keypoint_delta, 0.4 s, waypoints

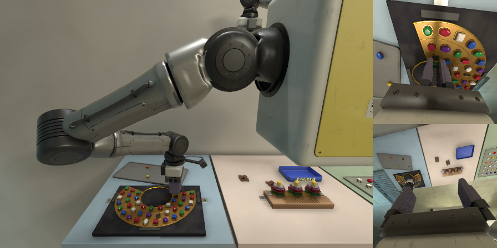R 254 -113 871, 0 100 0, 100 0 2, 94. L -39 404 620, 0 100 0, -9 0 -100, 13. Camera 456, 0 25 97, 100 -1 0

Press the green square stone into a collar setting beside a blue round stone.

R500500500 L501508500501501512498501487
